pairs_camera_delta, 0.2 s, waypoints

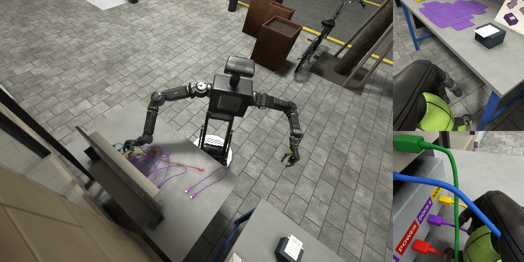R -517 159 1345, -44 82 35, -77 -55 31, 22, tips 15 20 124, 15 71 125, 7 44 74, -10 41 66, -22 39 60. L 624 226 1277, -56 70 45, -54 -72 44, 18, tips 15 -24 124, 15 -70 125, 7 -43 74, -10 -41 66, -21 -39 59. Base. Camera 1310, 8 -56 -82

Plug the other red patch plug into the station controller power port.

R: position x=+3 y=-54 z=+16 rotation rx=+0.1 ry=-0.8 rz=-1.3 grip=+1 thumb thumb_x=+0 thumb_y=+0 thumb_z=+0 index index_x=+0 index_y=-1 index_z=+0 middle middle_x=+0 middle_y=+0 middle_z=+0 ring ring_x=+0 ring_y=+0 ring_z=+0 little little_x=+0 little_y=+0 little_z=+0 | L: position x=+0 y=-1 z=+0 grip=-1 thumb thumb_x=+0 thumb_y=+0 thumb_z=+0 index index_x=+0 index_y=+0 index_z=+0 middle middle_x=+0 middle_y=+0 middle_z=+0 ring ring_x=+0 ring_y=+0 ring_z=+0 little little_x=-1 little_y=+0 little_z=+0 | base forward=+0 left=+0 turn_left=+0.0
